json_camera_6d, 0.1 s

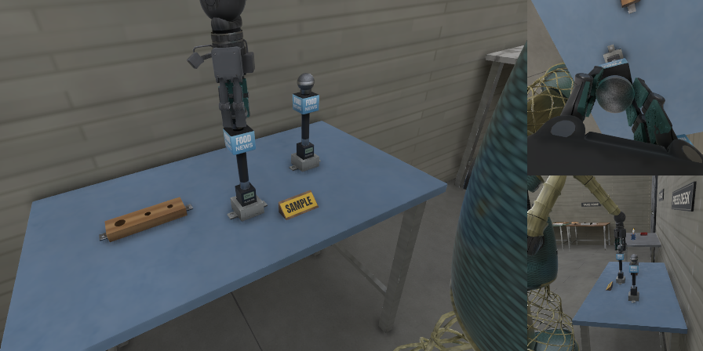R -62 -139 699, 6 84 53, 10 -54 84, 46. Base. Camera 526, -6 -85 -53
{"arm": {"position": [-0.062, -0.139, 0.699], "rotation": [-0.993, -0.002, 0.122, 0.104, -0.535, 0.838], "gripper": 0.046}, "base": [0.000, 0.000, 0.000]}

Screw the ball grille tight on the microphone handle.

{"arm": {"position": [-0.062, -0.139, 0.699], "rotation": [-0.955, -0.109, 0.276, 0.291, -0.530, 0.797], "gripper": 0.035}, "base": [0.000, 0.000, 0.000]}
